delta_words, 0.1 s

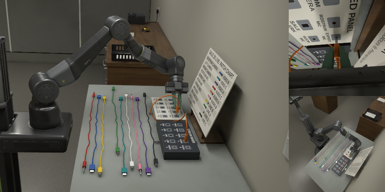R 204 715 1552, 5 79 -61, 100 0 8, 12. Base. Camera 1664, 2 39 92, 100 -6 0

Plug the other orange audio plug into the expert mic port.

R down 3 away 1 close 12 B500500500
